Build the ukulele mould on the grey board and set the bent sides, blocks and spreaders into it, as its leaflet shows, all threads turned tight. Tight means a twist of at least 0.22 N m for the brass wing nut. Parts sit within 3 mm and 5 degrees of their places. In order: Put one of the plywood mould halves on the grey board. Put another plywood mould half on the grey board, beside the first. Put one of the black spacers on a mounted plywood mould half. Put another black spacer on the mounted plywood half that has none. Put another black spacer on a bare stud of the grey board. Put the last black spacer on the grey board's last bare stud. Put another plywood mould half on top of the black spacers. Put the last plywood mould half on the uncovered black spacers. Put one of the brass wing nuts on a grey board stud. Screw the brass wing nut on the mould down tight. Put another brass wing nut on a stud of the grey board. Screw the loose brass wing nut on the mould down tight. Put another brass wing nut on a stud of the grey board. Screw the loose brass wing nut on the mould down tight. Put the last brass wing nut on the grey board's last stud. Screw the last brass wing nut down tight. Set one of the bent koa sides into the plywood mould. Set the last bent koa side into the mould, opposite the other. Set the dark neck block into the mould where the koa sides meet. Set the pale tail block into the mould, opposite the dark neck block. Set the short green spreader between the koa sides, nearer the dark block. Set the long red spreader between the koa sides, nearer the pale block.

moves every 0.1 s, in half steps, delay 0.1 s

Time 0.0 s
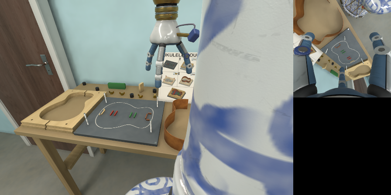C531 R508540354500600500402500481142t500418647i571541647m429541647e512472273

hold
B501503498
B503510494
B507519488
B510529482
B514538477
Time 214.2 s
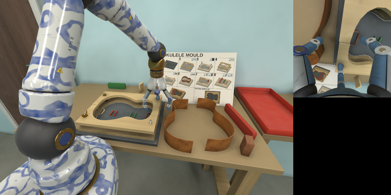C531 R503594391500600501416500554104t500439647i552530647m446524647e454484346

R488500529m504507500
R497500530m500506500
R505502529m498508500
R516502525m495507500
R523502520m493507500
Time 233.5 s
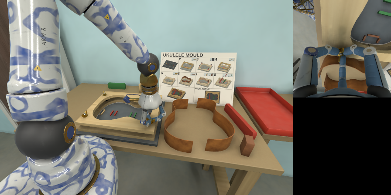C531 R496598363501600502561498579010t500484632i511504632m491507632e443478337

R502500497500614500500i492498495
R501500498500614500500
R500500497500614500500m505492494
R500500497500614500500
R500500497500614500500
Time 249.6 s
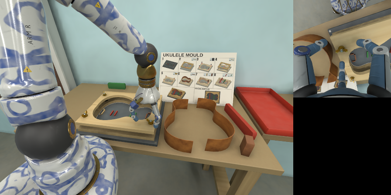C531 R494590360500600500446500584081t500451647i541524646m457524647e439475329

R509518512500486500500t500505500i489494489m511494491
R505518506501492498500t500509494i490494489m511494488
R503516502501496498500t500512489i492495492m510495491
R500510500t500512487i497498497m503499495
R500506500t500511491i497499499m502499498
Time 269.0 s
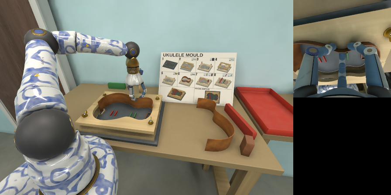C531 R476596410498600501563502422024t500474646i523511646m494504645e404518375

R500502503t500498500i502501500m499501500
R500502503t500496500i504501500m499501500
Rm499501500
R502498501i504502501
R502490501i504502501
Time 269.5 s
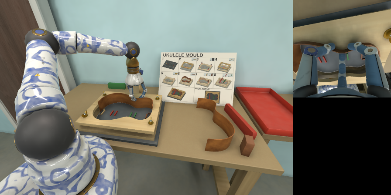C531 R476596410498600501563502422029t500470646i525512646m491506646e405518375

R500476500
R500458500t500502500i500499500
R500452500t500503500i497499500m498501500
R501458498t500504500i496499500m492504500e499490492
R500472500m488507500e498496496
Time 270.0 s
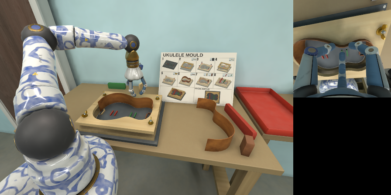C531 R476588410498600502563502422029t500472646i526512646m490506646e405515373

R500486500i498501500m489506501
hold
hold
hold
R516500495500508500500
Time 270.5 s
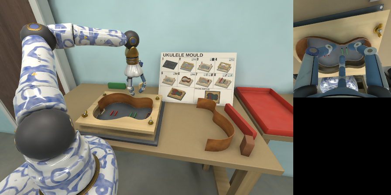C531 R476585410498600501563502422036t500474646i523513646m478513647e405514373

R540500488500516500500
R574500479498526499500
R600500471498536499500e573514533
R618500465500544500500e589518535
R625502462500546500500e600520531
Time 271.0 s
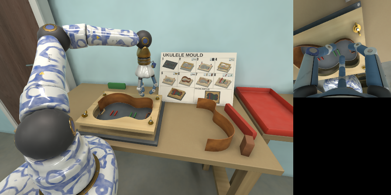C531 R493585405498600501544501410036t500474646i523513646m478513647e415515378

R626502461498546499500e606520523
R628500462500546497500e609522516
R626500461500546497500e612524508
R626500461501548498500e616526501
R626502461501548498500e619528490
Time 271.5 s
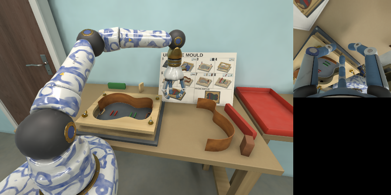C531 R529586394498600500499500400036t500474646i523513646m478513647e449522383

R626502464501546498500e620530479
R626502464500546497500
R626502464500546497500
R624500464501546498500
R613502468501542498500
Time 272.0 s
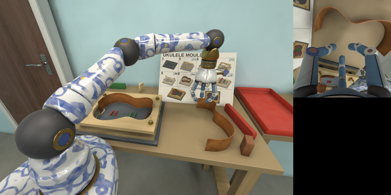C531 R562586385498600499458499409036t500474646i523513646m478513647e483530372

R587500476502532497500
R557500485502520497500
R526500495502510497500
R510500500
hold
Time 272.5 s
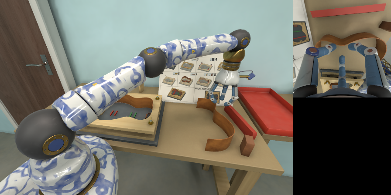C531 R575586381500600500443500418036t500474646i523513646m478513647e497534361

hold
R499508502
R497518500
R497530500e493518515
R497538500500498500500
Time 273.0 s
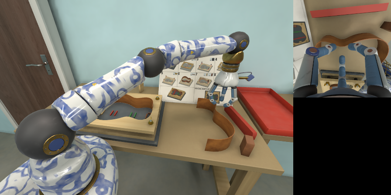C531 R575588381500600500443500418036t500474646i523513646m478513647e496535362

R498542503
R497540500
R496532499
R493524500
R492514501
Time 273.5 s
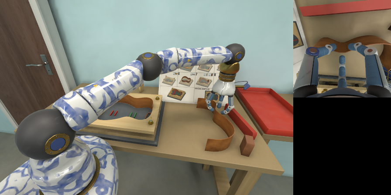C531 R574599381500600501444500417036t500474646i523513646m478513647e494539366

R494506501
hold
R497500500
hold
hold
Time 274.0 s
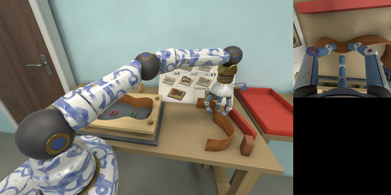C531 R573600381500600501444500417036t500474646i523513646m478513647e493539367

hold
Rm506496500
Rm506497501
Rm506497501
Rm507496500
Rm508495498
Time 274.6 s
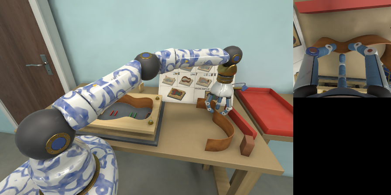C531 R573600381500600500444500417031t500474646i523513646m484509648e493539367

Rm509495497
Rm509495497
hold
Rm508495497
Rm509495496
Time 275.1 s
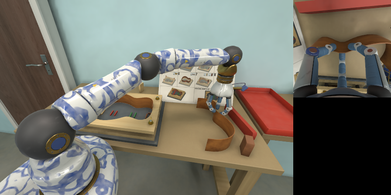C531 R573600381500600500444500417025t500474646i523513646m492505646e493539367

Rm509494496
Ri498501500m510494494
R500498500m511493493
R496488502500496500500m512493492
R492476504500488500500
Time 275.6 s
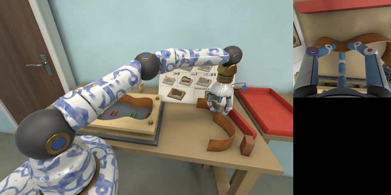C531 R573599381500600500444500417024t500473647i525511646m494503646e493539367

R480466507500470500500
R467462510500454500500
R456466514500442500500e455474529
R452472516498434499500e453478532
R451478518497430500500
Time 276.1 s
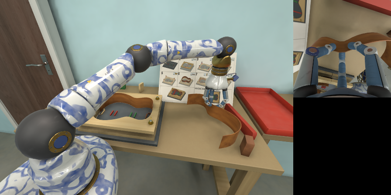C531 R565591384500600501478501403024t500473647i525511647m494503646e486533371

R449478517499430502500
R451478515499430502500
R451478515500430500500
R449480514500430500500e451474515
R449480511499432502500
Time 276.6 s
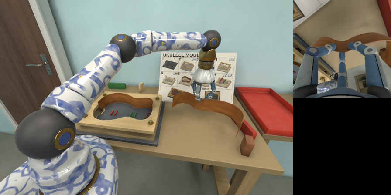C531 R552586388500600501540501408024t500473647i525511647m494503646e473525376

R449480511497432500500
R449482511497430500500
R448482508499430502500e453472502
R450482507499430502500
R450482507499430502500
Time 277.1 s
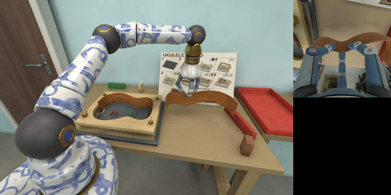C531 R539581390500600500586500450024t500473647i525511647m495503646e459517378

R448484505499430502500
R446486504499430502500
R448486503500432500500e454466485
R447486500500432500500e455466483
R446488499499430502500e456464479
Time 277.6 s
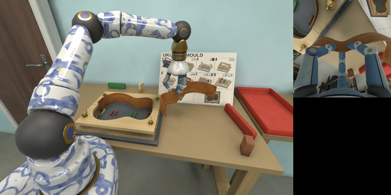C531 R525578391500600501599500510024t500473647i525511647m495503646e447508375

R447488497499430502500e460462474
R445490496499430502500
R445490493499432502500
R446492491500432500500
R446494489500430500500e465462458
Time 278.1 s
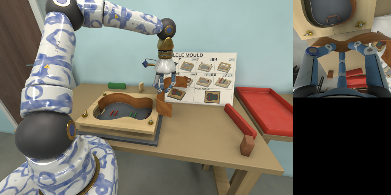C531 R510575390500600501570499572024t500473647i525511647m495503646e434495365

R444494485497430500500
R442494483497430500500
R442496480499432502500
R443498479499432502500
R443498479499430502500e486464433
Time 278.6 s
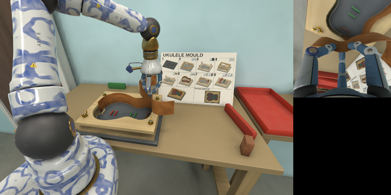C531 R496574386500600500520500598024t500473647i525511647m495503646e428486353

R441498478499430502500e489466429
R441500478499432502500e499466423
R443500476499432502500e509466416
R443500476499432502500e523470411
R444500477500436500500e533474412
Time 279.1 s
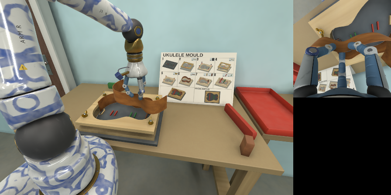C531 R481574380500600500458500591024t500473647i525511647m495503645e427477333

R447502480499440502500e513486437
R455508483499448502500e486496469
R463514486500456500500
R475516490500472500500
R488516496499486502500
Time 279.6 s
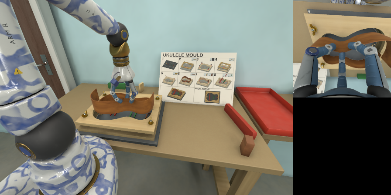C531 R470577375500600500421500561024t500473647i525511647m495503645e427473319

R496510499
hold
hold
hold
R502500501500502500500
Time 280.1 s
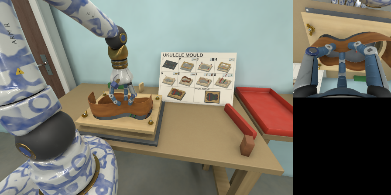C531 R469578375499600500419500558024t500473647i525511647m495503645e428473319

R500500503500504500500
R499500502502504501500
R499500502502504501500
hold
hold
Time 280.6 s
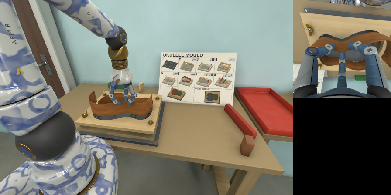C531 R468578375499600501421499561024t500473647i525511647m495503645e428473319

R500500500
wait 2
R500502500
R500504500
R502506501
R502508501
R502510501500500503500e523498500
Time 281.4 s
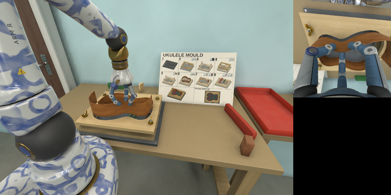C531 R468579376499600500421499561024t500473647i525511647m495503645e430473319

R500510500
R501510498500500503500
R500510500
R502510501
R502510501
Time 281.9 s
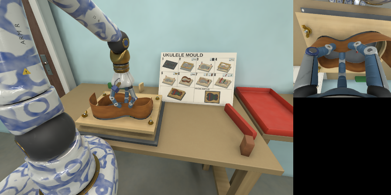C531 R469582376497600501421497561024t500473647i525511647m495503645e433473319

R501508498
R501506498
hold
R502502501
R503502500
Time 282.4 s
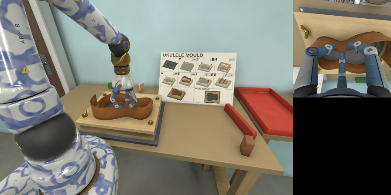C531 R469584376497600501421497561024t500473647i525511647m495503645e432474322

R503502500
R500504500
R500506500
R498508499
R497506500500500497500
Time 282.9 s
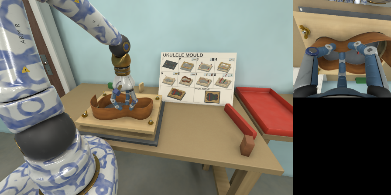C531 R469585376497600501421497561024t500473647i525511647m495503645e431474324

R497504500
R499502502500500497500
hold
R499500502
hold
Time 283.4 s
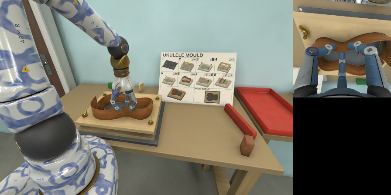C531 R469586376499600500421499561024t500473647i525511647m495503645e429474325

hold
R500504500
R501508498
R500516500
R500522500
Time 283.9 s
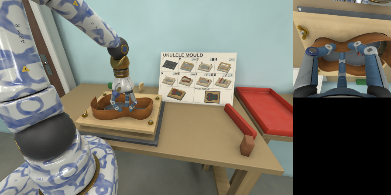C531 R469588376499600500421499561024t500473647i525511647m495503645e429475327

R500524500500502500500
R501520498
R501516498
R500514500502500501500
R500512500
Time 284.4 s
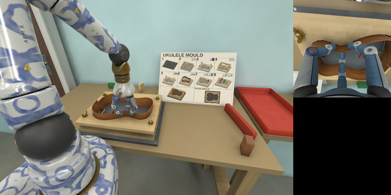C531 R469593376499600500421499561024t500473647i525511647m495503645e427476332

R500512497
R500510497
R500508497
R500504497
R500502497
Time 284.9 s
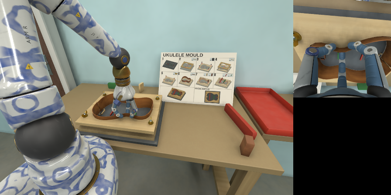C531 R468596375499600501421498561024t500473647i525511647m495503645e427477334

hold
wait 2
R500500500i498501500m501500499
Rt500501500i499500500m501500500
R500500497t500499500i501501500m499500500
Rt500498500i502501500m499500499
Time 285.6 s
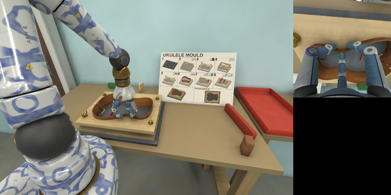C531 R468596375499600501421498561025t500473647i525511647m493504646e427477334

R500500497t500496500i503502500m499500499
R501498498i503502500m499501499
R501492498t500496500
R500484500t500498500
R499466502t500501500i499499500
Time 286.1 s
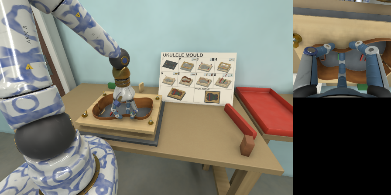C531 R469595374499600501421498561032t500469646i528512647m491505645e428476331

R499452502t500503500i497499500m498501500e513486450
R498454499t500504500i495499500m493504501e519488449
R498464499t500504500i496501500m487507501
R500480500i497501500m488507501
hold
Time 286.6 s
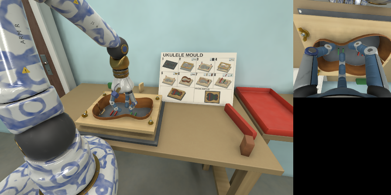C531 R468585375499600501421498561032t500473646i524512647m484509646e433473320

hold
hold
R512500494498510499500t500497500i502502500m497502500
R529500489498522499500t500491500i507505500m492505500
R551500483498538496500t500486500i511507500m488507500
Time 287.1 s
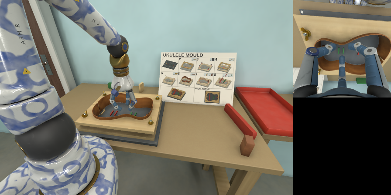C531 R470585374499600500424499565038t500473646i524513647m477513646e432473322

R570502478499554494500t500488500i511506500m489506500
R581502474499564494500i507504500e481516561
R588504471498568493500
R589504470499570492500
R589504470500570490500
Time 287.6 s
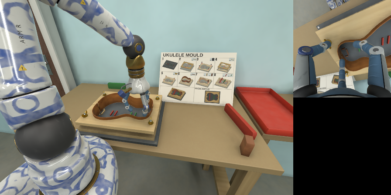C531 R489586367503600498467502594065t500459646i535520647m465520646e429478337

R589502470502568491500e518530569
R589502470502568491500
R588502471502568491500
R589502470503568490500
R589502470504568488500
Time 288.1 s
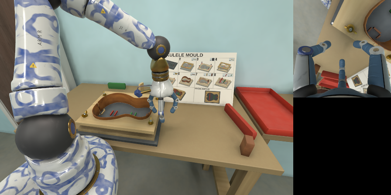C531 R510586360507600496523502597065t500459646i535520647m465520646e435484351

R589502470504568488500e551544555
R589502470506568489500e557546551
R588504471506568489500e561546542
R589504470507568488500e564546532
R588502471508568486500e565548524
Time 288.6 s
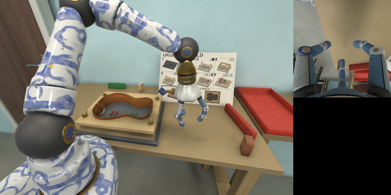C531 R536587352513599493579494561065t500459646i535520647m465520646e454498366

R588502471510566487500e567548518
R588502471510566487500e569548512
R589502470510566487500e568548507
R588502471511566486500e567548501
R585502472511564486500
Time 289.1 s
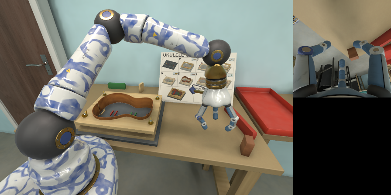C531 R557588345517598492598483510065t500459646i535520647m465520646e469509369

R578500474511560486500
R560500481509546489500
R540498488506530492500
R519498495504514495500
hold
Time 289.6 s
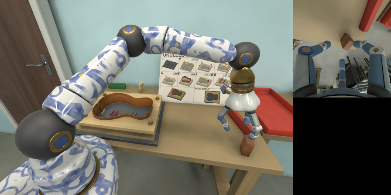C531 R575589339522597490590476463065t500459646i535520647m465520646e483518366

hold
hold
hold
R502506501
R504516498
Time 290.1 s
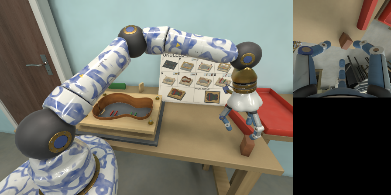C531 R575588339522597490589475461065t500459646i535520647m465520646e483518366

R508528496
R511538496e513524503
R511542496
R508538496
R507530498
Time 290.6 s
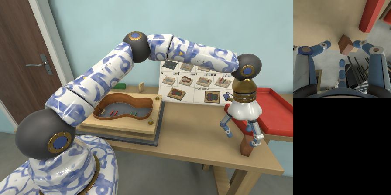C531 R578597338522597490589476461065t500459646i535520647m465520646e486523366

R505524496
R504518498
R503510500
hold
R500500500
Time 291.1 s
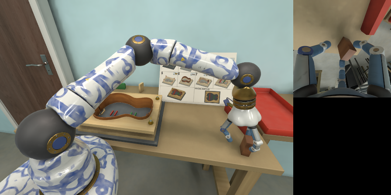C531 R579602337522597490589476461065t500459646i535520647m465520646e488526366

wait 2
Ri491495500m509495500
Ri495497502m505497502
Ri495497502m505497502
Ri494497502m506497502
Ri493496500m507496500
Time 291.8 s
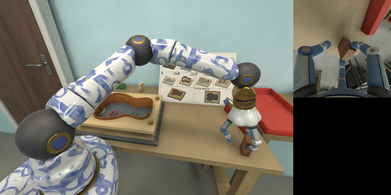C531 R579602337523597490589475461057t500459646i530517648m470517648e488525366

Ri492495500m508495500
Ri490495499m509495499
Rm510497499
Rm511497498
Ri491498498m511498498
hold
Ri490498498
R500500500
R493492502
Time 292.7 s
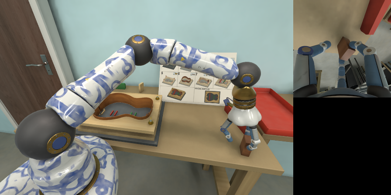C531 R579602337523597490589475461052t500459646i528514650m473514650e488525366

R483480509
R459466524500498500500
R434458537500496500500e433464532
R408460550500494503500e408460538
R394466560500492503500e395460535
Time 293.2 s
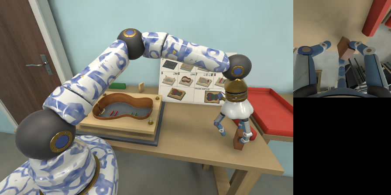C531 R571596342523597491589475463052t500459646i528514650m473514650e479520370

R388468563500492503500e386462531
R386470563499494502500
R387470565499494502500
R387472565499494504500e382478505
R387470565499494504500e383486501
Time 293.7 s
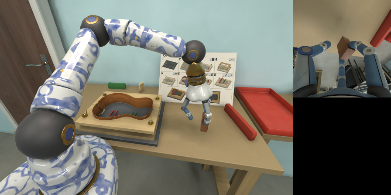C531 R540587359523597493592476469052t500459646i528514650m473514650e443509376

R386472563499492504500e381490494
R384470565500492503500e383492485
R386472563500494503500e387500479
R387472565500494503500e392504473
R388472563500492503500e399510470
